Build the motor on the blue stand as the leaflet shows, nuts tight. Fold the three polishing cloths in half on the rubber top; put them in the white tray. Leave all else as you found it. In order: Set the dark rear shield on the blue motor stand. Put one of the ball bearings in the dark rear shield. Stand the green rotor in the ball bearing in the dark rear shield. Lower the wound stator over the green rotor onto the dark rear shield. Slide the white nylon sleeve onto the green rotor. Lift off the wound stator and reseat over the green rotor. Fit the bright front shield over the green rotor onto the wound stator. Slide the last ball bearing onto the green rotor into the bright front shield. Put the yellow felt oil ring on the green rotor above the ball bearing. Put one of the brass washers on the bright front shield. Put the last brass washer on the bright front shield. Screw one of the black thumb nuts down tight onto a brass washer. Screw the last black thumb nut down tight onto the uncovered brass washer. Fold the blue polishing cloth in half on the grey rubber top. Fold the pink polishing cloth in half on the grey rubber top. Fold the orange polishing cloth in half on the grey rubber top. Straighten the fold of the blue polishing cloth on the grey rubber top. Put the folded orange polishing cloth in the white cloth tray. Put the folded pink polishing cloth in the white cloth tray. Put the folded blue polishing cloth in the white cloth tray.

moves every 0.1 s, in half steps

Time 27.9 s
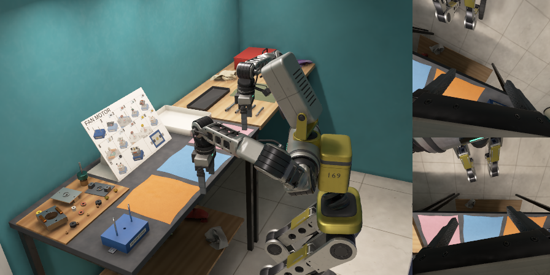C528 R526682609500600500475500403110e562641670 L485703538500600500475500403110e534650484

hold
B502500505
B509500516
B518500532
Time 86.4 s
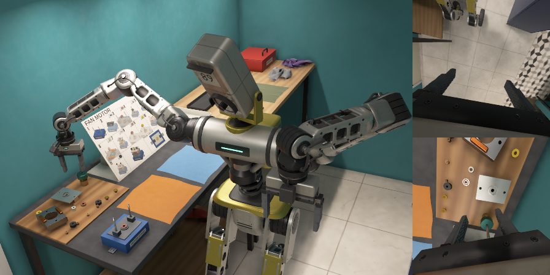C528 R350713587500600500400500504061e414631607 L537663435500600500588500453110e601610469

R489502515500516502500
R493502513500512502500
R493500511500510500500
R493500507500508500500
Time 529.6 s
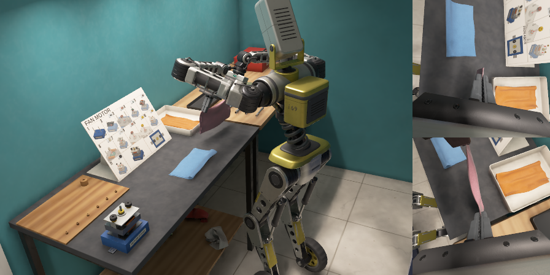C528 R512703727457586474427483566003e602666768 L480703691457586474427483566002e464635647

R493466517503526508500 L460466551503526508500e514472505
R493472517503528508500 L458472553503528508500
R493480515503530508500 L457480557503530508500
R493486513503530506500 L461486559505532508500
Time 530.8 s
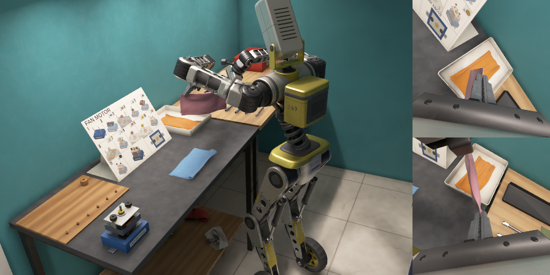C528 R505696736443580519489469594003e595660767 L456696729443580519488469594002e466636652

R475502510506530502500 L471500564506532502500
R471502512506530502500 L471504566506532502500
R467504513508530503500 L469504566508530503500
R463506513508528501500e444490475 L469506564510528501500
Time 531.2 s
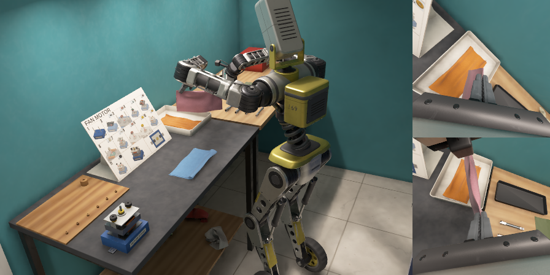C528 R498696738448578536510464593003e585660764 L449696744447578535510465593002e466640654

R461506513508526501500 L467506562510528501500e501518512
R459506515508526501500 L467508560508528501500
R459508517508524501500 L467506558508524501500
R457510515506522500500 L470510554508522499500
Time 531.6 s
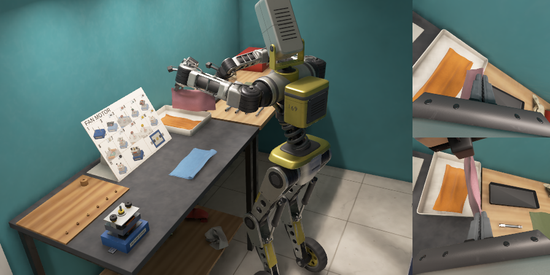C528 R489698742456575549528459587003e573658757 L442698756455575548528461588002e466645658

R459508515506520500500 L472510550508520499500
R463508513506518498500 L474508544508518499500
R467508513506516498500 L477506538506516498500
R469506512506514500500 L481506535506516498500
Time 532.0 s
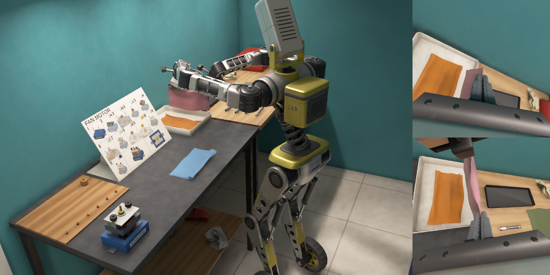C528 R481700745464573558539455581003e564659750 L436700766463573557539456581002e468651663

R473504510504512500500 L483506531506514498500
R477504508502510500500 L486504525504510498500
R481504507502508500500 L488504521502508500500
R486502505502506500500 L493504515502506500500
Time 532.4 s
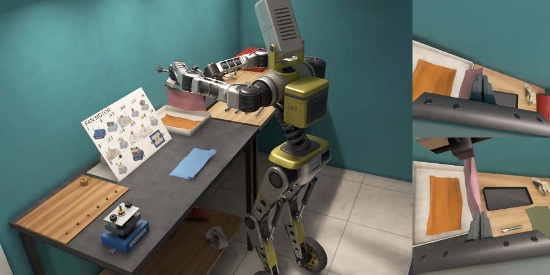C528 R476701746468572562544454577003e558659745 L434701771468572562545454577002e471656667

R490500503502504500500 L495502510502504500500
R494500503502504500500 L496500506502504500500
L498500504
L500500502
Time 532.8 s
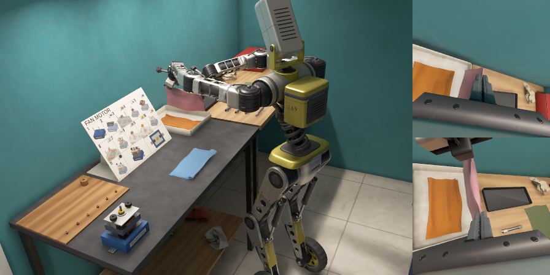C528 R475701747470572563546453575003e556659743 L433701772470572563546453575002e472658669

hold
hold
hold
hold
R502506502 L502506504
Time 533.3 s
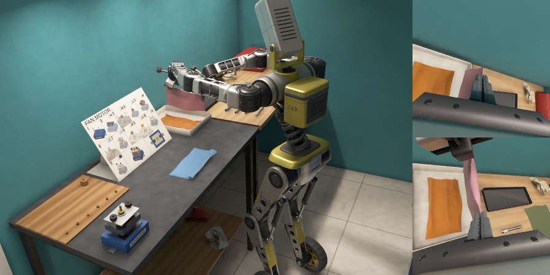C528 R475701747470572563546453575003e557659743 L433701772470571563546453575002e472658669

R503514506 L503514506
R505524510 L507524511
R507530513 L507530513
R507536509 L505534510
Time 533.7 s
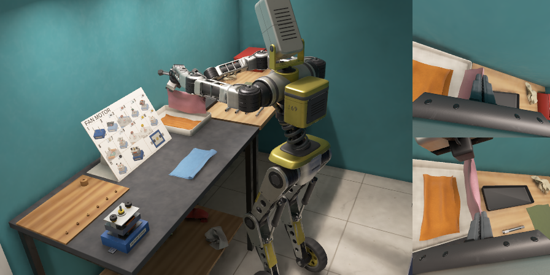C528 R476706749470572563546453575003e558662745 L434706774470572563546453575002e474661671

R503536506 L502536506
R498534498498500500500 L496536496498500500500
R493532487496498502500 L493532487496498502500
R490528481496498504500 L490528479496498504500e489498489
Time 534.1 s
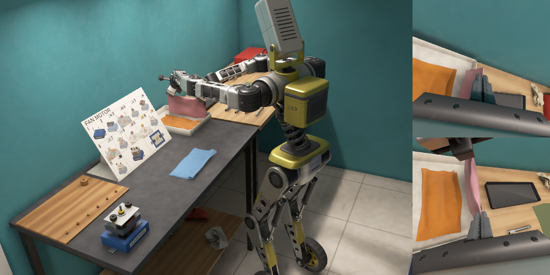C528 R475714748469572561546455577003e558666744 L434714773469573561546455577002e475665672

R488526479494498503500 L488526477494500503500e489498487
R488526477494498503500 L486524475494500503500
R488526477494498503500 L486526475492498503500
R488522477494500505500 L486522475494498503500
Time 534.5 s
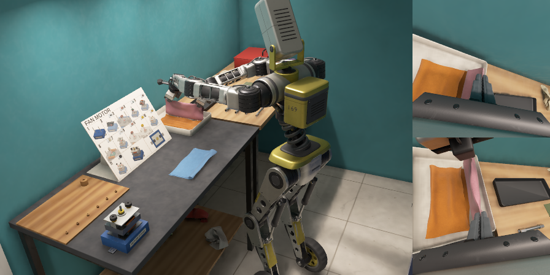C528 R472719743466574558546460579003e556669742 L430719768466575557546460579002e473665669

R488526477492500505500 L488526475494498503500
R488526477492498503500 L486528475494500505500
R488526477494498503500 L484526475492500505500
R488524477494498503500 L486524477492498503500
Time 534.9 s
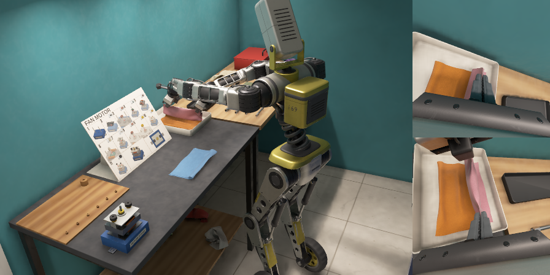C528 R470725738463576553547466582003e555673740 L427725762463576553547466581002e471666667

R488526477494498503500 L488524477494498503500
R488526479494498505500 L486526475494498503500
R488526479494498505500 L486526475494498503500
R488526477494498503500 L488526475492500503500
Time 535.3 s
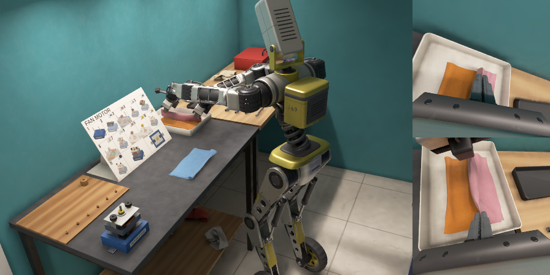C528 R467731733460578549547471584003e554677737 L424730757460578549547471584002e469668665

R488524477494500503500 L488526475492500503500
R488522477492500503500 L486524475494498505500
R488522481492498503500 L486522477494498505500
R489518483494498503500 L490518481492498503500
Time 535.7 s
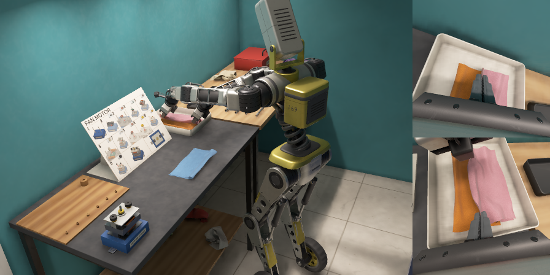C528 R464736729458579544547477586003e553680734 L421736752457579544547477585002e468669663

R493514485494498503500 L491514483492498503500
R495508490496498504500 L495508490
R497504494 L497506494498500502500
R498502496498500502500
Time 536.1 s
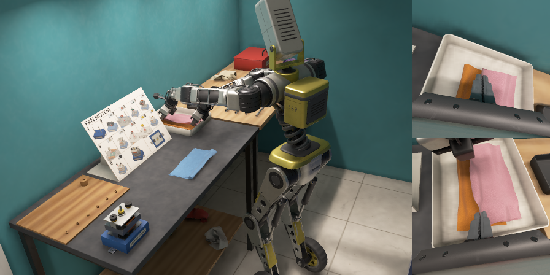C528 R463737727456579542546480586003e552681733 L420737750456580542547481586002e468670663

hold
hold
hold
hold
R500500500500500498507 L498500498500500500510
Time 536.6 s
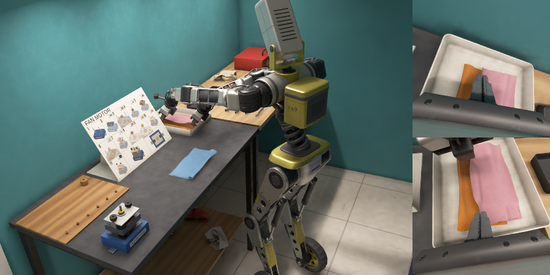C528 R463737727456580541546481587004e553681733 L420737750456579542547481586002e468670663

R498500500500500498515 L498498498500500500516
R496498496500500500500 L496498496
R497496492 L497496492
R495490490 L495490490
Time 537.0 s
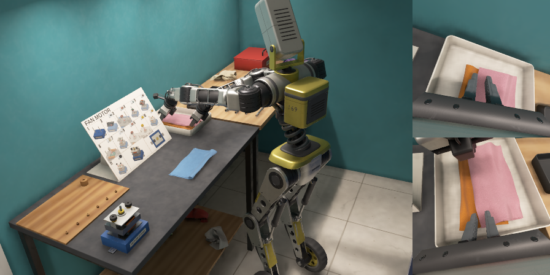C528 R463737726456580541546481587018e552681732 L420737749456579542547481586018e467669662

R495482490 L493482487
R497472490498500502500 L497474490496500502500e495472492
R499466490494500503500 L499466490492500503500e496470496
R503462490492500505500 L505462490492500503500e495472494
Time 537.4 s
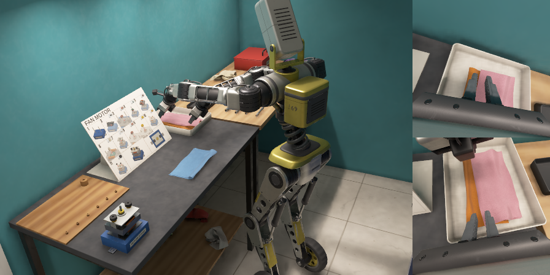C528 R462731723455580539547484587018e551678733 L419730746454580539547485587018e466664660

R509462489492500503500 L507462489492500503500e493470491
R511464489494500503500 L513464491494500503500
R513472493496500504500 L515472491496500502500
R508486497 L508486495
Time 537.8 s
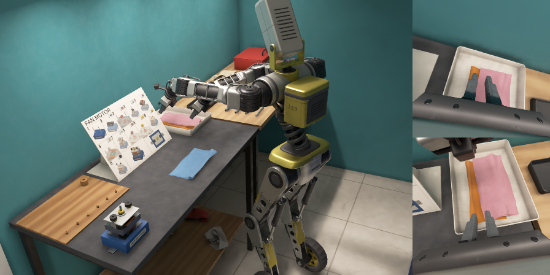C528 R465723721452580535547489588018e553676737 L422723744453581536547489587018e464659658

R504496498498500500500
R500500498
L500500500
R500500500 L502500498
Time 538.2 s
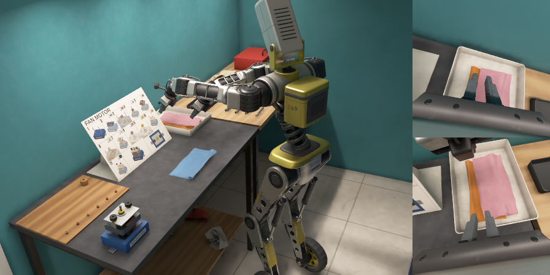C528 R465723721452581535547490588018e554676737 L422723744453581536547489587018e464658657

R506498498500498500500 L506498495498498500500
R516498497500496500500 L511498489498494502500
R524496496500492500500 L517496483500492500500
R533494495498490498500 L524494476500490500500
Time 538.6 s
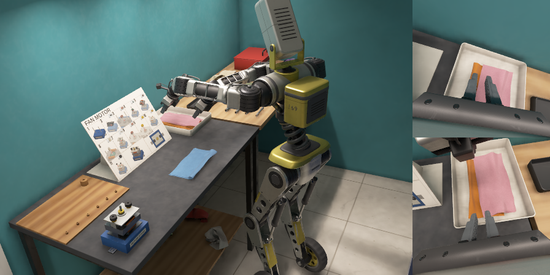C528 R469723720451581533543490590018e556676740 L425723741451581533543490589018e463657656

R541492491498488498500 L531490468498486500500
R547492488498484500500 L537492463498484498500
R551492484498478500500 L538492451498478498500
R552494480498474498504 L539494439496474498503e494472477
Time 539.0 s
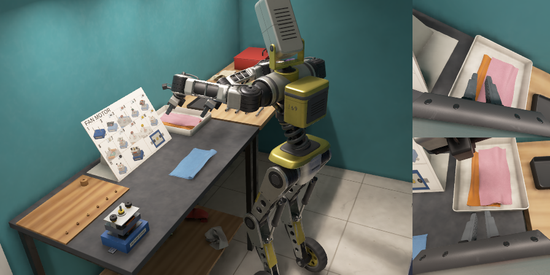C528 R479721717447581524530491595018e563675748 L433721731448582525530490595020e461652651

R546496476496470496500 L534496427496470498500
R540500473496466496504 L529498416496466496500
R533502471498464496500 L525502412496464496500
R529502470498464496504 L525504410496464496503
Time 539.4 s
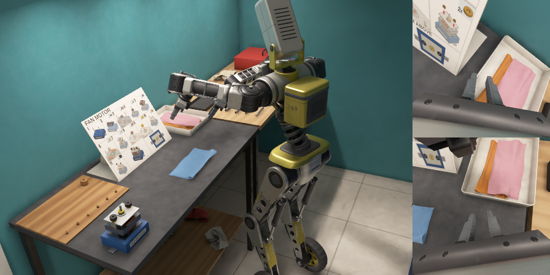C528 R488721711445583509505492600029e571675754 L439721713445583510505492600024e459648643

R525502470498464496500 L526504408496464496500
R522504472498464496503 L526504408498462494500
R521504470498464494500 L530504408498462494500e493494457
R519504469498466494500 L532504408498464496500e495492457
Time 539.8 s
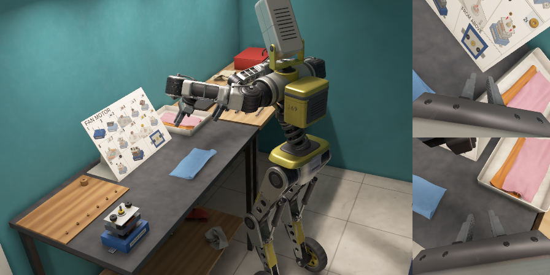C528 R492721705448585494477493597032e574674757 L445721693448585495478493597024e457647633

R515504467498466496500 L532504408498464496500
R511504467500466496500 L532506408498464494503
R507506462500466496500 L528508408498466494500
R502508456500468496500 L526508408498466494500
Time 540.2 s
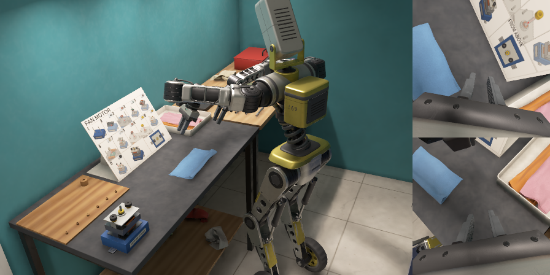C528 R495722697454587481453494588032e574674756 L452722673454587482454494588027e456648621

R498510452500470496500 L524510408498468496500
R494510449500472496500 L522512407500470496500e506512428
R490512447502472496500 L519512409500472496500e510514425
R488512445502474496500 L517512409500474496500e517522419
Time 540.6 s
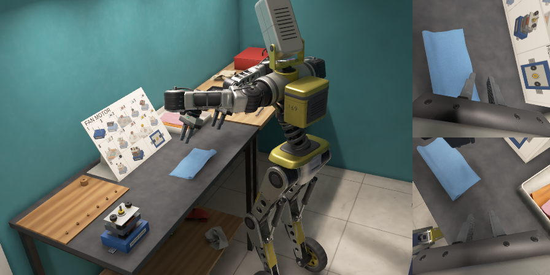C528 R493725685462588473435495576032e567675752 L456725653461588473435495576027e457651606

R487512443502474496500 L515514411502474496500e524530408
R485514443502474496500 L517514411502474496500e534540408
R485514443502474496500 L517514413500474496500
R485512443502474496500 L519514415500474496500
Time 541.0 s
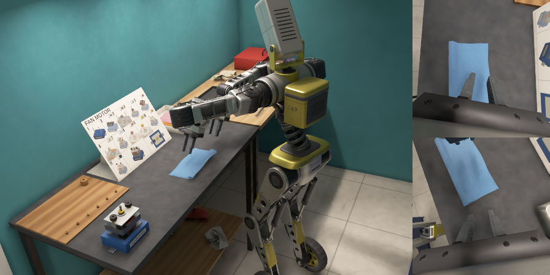C528 R490728673470590468421496561032e558676743 L460728634470590468421496562027e464659585

R484510445502476498500 L519510419502476496500
R486512449502478498500 L518512425502478496500e556524426
R490512455502482498500 L517514437500480498500e549510442
R495516459500486500500 L519516445500484500500e544502457
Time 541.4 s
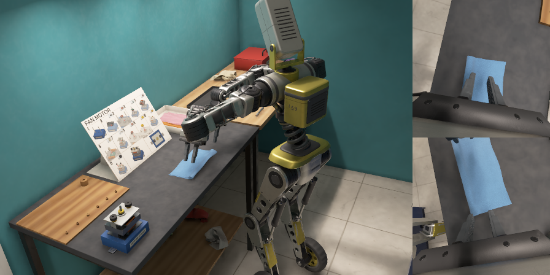C528 R487731662477591465412497548032e551677733 L464731619477591465412497548027e477664569

R501520464500488500500 L518518455500488500500e539504465
R504520470500492500500 L517520465500492500500
R506518478500494500500 L514518473500494500500
R505514484 L514514479500496500500
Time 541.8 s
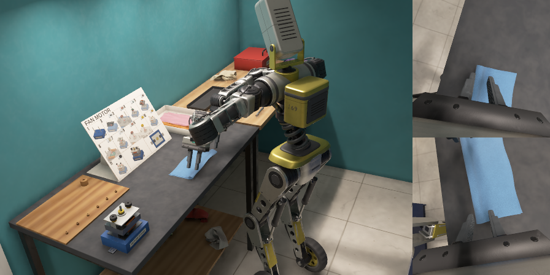C528 R488735656480591464410497543032e549679728 L467734611479591463410496543027e484665563

R505510488500496500500 L509510487500496500500
R503506492 L505508490
R500504496
hold
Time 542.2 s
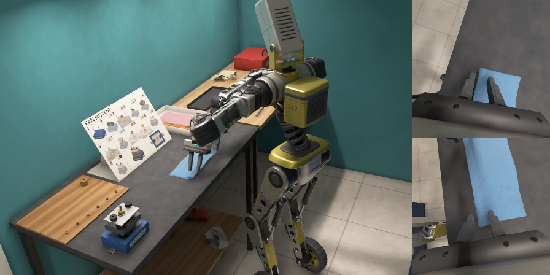C528 R488736654480591463409497541032e549680727 L468736610480591463409496542027e486665561

hold
hold
R500506500 L500508500
R500514500 L500516500
R500520500 L500520500
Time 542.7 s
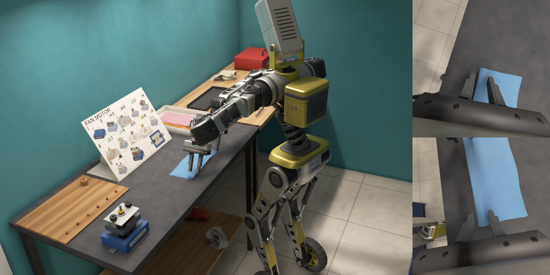C528 R488737654480591463409497542032e549681727 L468738610480591463409497542027e485664562

R500520500 L500518500
R500518500 L500516500
R500514500 L500514500e489492507
R500510500 L500510500e489490507
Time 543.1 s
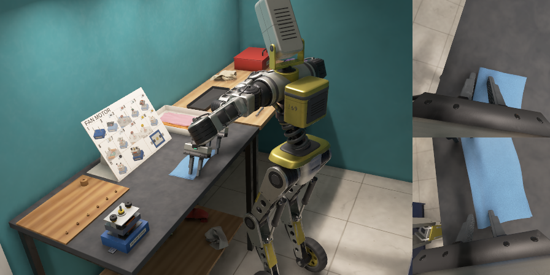C528 R488741654480591463409497542032e549683726 L468741610480591463409497542027e483664563

R500506500500500500504 L500506500500500500503e494494505
R498504502 L498502502
R496504502500500500504 L496502502500500500504
R496502504 L496502502
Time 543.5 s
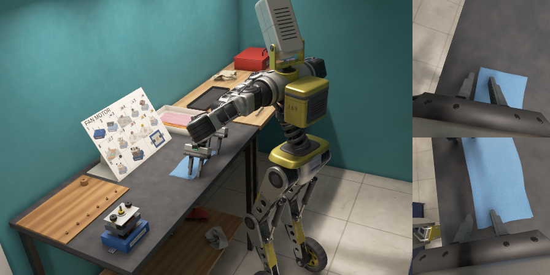C528 R488742654480591463409497541039e549683726 L468742610480591463409496542032e482663564

R496502504500500500504 L496502502500500500504
R494502503 L496502502
R494502503500500500504 L496502502500500500504
L494502502
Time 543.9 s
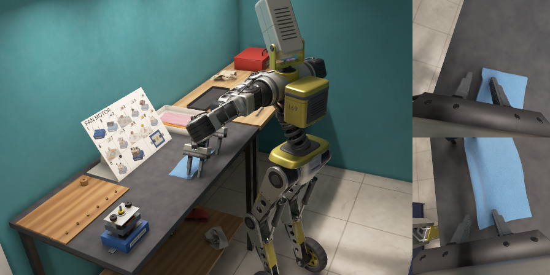C528 R487742655480591463409496541047e549683726 L468742610480591463409497542040e481663565

R494502502500500500504 L494502502502500500503
R494502503 L496502502
R496502504 L496500502
hold
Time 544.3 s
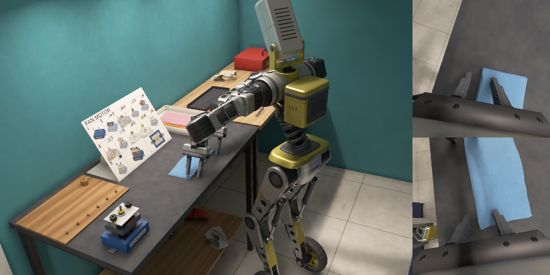C528 R487742655480591463409496541051e549683726 L467742610479591464409496541043e481663565

R498502502 L498502502
hold
hold
R498496500 L500494500
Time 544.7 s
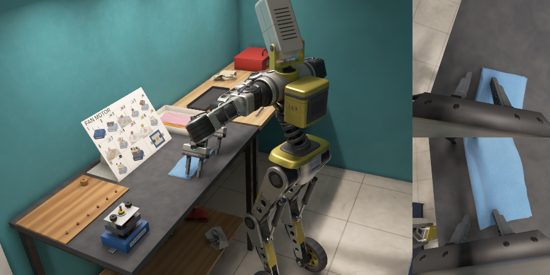C528 R486742655480591463409496541051e549683726 L467742611479591464409496541043e481663565

R500488500500502500495 L500486500500500500495
R500480500 L498480500
R500476500500500500488 L498478500498500500489
R502482498 L498482502
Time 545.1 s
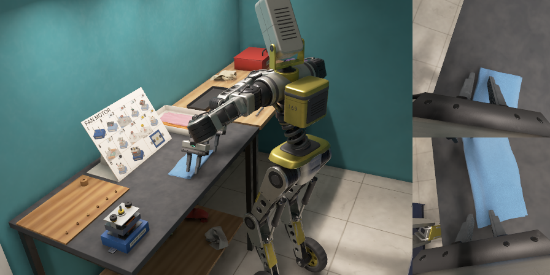C528 R486738655479591463409496542034e549681726 L466738611479591463409496542030e483663564

R502490498500500500487 L498490502500500498490
L496498502
R502502500
R502508500 L498508500
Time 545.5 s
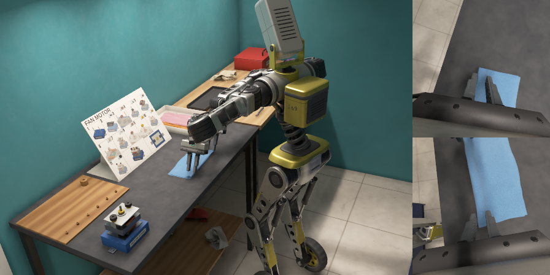C528 R487737655479591463409496542021e549681727 L466737611480591463409497542020e483663563

R500514500 L500514500
R500516500 L500516500
R500514500 L500516500
R500514500 L500514500
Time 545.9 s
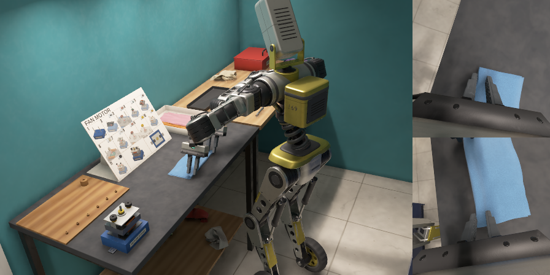C528 R487740655479591463409496542021e549682726 L466741611480591463409497542020e481663565

R500512500500500500493 L500510500500500500494
R502506498 L502506500
R504502498500500500492 L504502498500500500483
R504500498500500500493 L504500498
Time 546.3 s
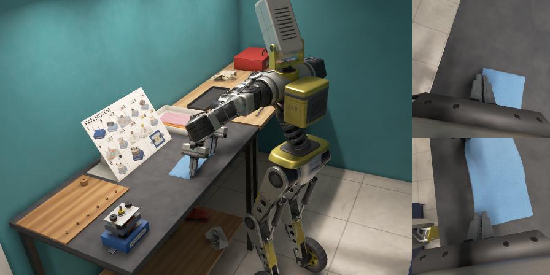C528 R487742655479591463409496542003e549683726 L466742611480591463409497542002e481663565

R504500498 L504500498
R502500498500500500495
R502500498 L502500498
hold
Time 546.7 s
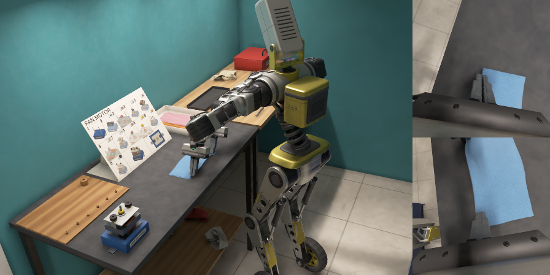C528 R488742655479591463409496542000e549683726 L467742610480591463409497542002e481663565

hold
hold
R500496500
R500490500500500500512
R500484500
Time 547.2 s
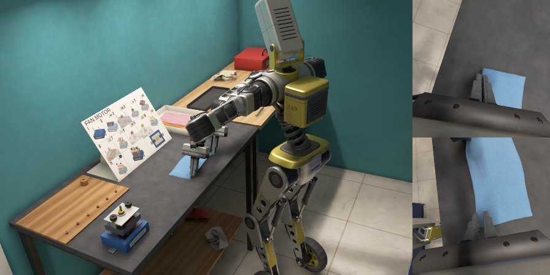C528 R488741655479591463409496542011e549682726 L467742610480591463409497542002e481663565

R502482500500500500515
R504486498
R506492497
R504500498
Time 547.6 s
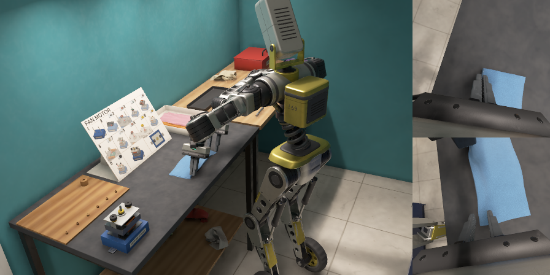C528 R489738654479591463409496542026e549681727 L467742610480591463409497542002e481663565

R504506498
R502514498
R502516500
R500516500
